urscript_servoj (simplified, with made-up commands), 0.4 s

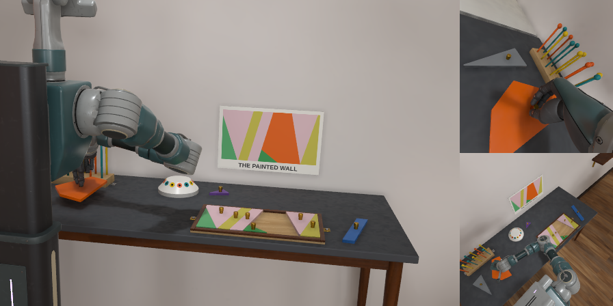R joints 60 18 -78 108 35 -73 46, 475 137 67, 2 0 -100, 77 63 2, 6, tips 14 36 126, 22 56 123, 4 58 123, -9 33 67, -20 34 61. Torso joints 661. Base. Camera -1034 -598 569, 96 14 -23, 15 -99 4
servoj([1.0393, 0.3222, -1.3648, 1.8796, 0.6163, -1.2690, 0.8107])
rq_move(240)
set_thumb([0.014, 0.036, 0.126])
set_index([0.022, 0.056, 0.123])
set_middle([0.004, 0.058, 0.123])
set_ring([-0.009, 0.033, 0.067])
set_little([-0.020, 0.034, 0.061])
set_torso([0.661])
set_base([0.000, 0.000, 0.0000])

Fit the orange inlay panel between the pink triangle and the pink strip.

servoj([1.0688, 0.3178, -1.3386, 1.8998, 0.6538, -1.3091, 0.8078])
rq_move(255)
set_thumb([0.014, 0.047, 0.123])
set_index([0.021, 0.050, 0.121])
set_middle([0.004, 0.053, 0.120])
set_ring([-0.009, 0.032, 0.068])
set_little([-0.019, 0.034, 0.060])
